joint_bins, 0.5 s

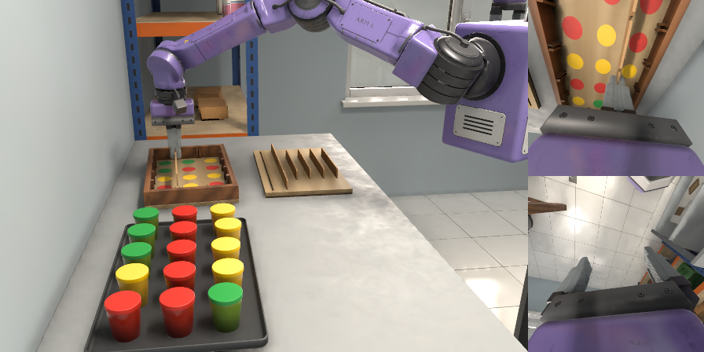R joints 169 -20 -41 109 50 -91 -19, 383 -398 301, 0 0 -100, 0 100 0, 94. L joints 121 22 -37 58 48 -75 -51, 532 596 76, 4 -2 -100, 37 93 0, 2. Torso joints 675. Base. Camera -525 1014 425, 79 -50 -35, -53 -85 -1

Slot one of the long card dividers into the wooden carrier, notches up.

128 128 128 128 128 128 128 255 126 130 129 130 129 134 122 0 128 128 128 128
